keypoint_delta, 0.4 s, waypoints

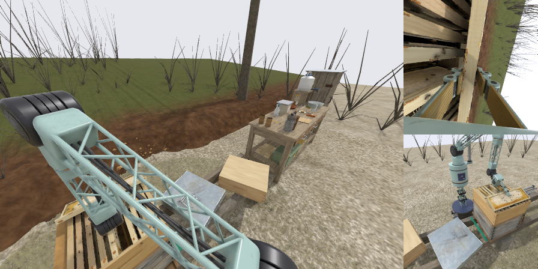R -596 745 565, -58 42 70, -27 -91 32, 32. Base. Camera 1736, 0 49 87, 100 0 0

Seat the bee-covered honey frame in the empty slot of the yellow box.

R499495501492472510509530489 B500500500
